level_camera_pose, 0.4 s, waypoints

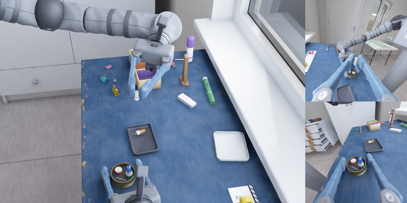R -75 691 517, -29 34 89, 95 3 30, 69. L -35 512 613, -27 11 -96, -96 -6 27, 9. Camera 713, 0 67 75, 100 0 0
R481673379471534589595503530069 L491628403473511404404494527009

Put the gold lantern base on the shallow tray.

R482673379497548588600501502069 L491628403473511404404494527000
